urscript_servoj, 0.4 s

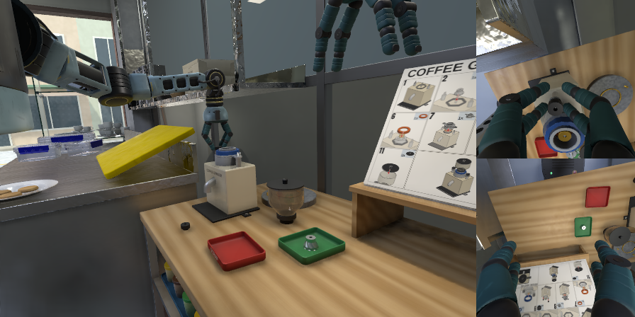R joints 98 12 -74 57 -93 109 136, 564 -78 389, 0 0 -100, 0 100 0, 112, tips 19 -66 131, 19 66 131, -19 66 131, -19 -66 131. L joints 61 61 -52 66 -112 94 -8, 520 516 206, 1 8 -100, 99 -12 0, 16, tips 19 16 131, 19 -16 131, -19 -19 132, -19 19 132. Torso joints 738. Base. Camera 256 -387 324, 35 92 -18, 93 -36 -6
servoj([1.7160, 0.2065, -1.2959, 0.9926, -1.6184, 1.9030, 2.3685]) # right
rq_move(0) # right
set_thumb([0.019, -0.066, 0.131]) # right
set_index([0.019, 0.066, 0.131]) # right
set_middle([-0.019, 0.066, 0.131]) # right
set_ring([-0.019, -0.066, 0.131]) # right
servoj([1.0629, 1.0671, -0.9003, 1.1463, -1.9576, 1.6464, -0.1386]) # left
rq_move(218) # left
set_thumb([0.019, 0.016, 0.131]) # left
set_index([0.019, -0.016, 0.131]) # left
set_middle([-0.019, -0.019, 0.132]) # left
set_ring([-0.019, 0.019, 0.132]) # left
set_torso([0.738])
set_base([0.000, 0.000, 0.0000])

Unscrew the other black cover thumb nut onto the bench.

servoj([1.0285, 1.0503, -0.8367, 1.1446, -1.9700, 1.7415, 0.8376]) # left
rq_move(217) # left
set_thumb([0.019, 0.017, 0.132]) # left
set_index([0.019, -0.017, 0.131]) # left
set_middle([-0.019, -0.015, 0.130]) # left
set_ring([-0.019, 0.014, 0.130]) # left
set_base([0.000, 0.000, 0.0001])
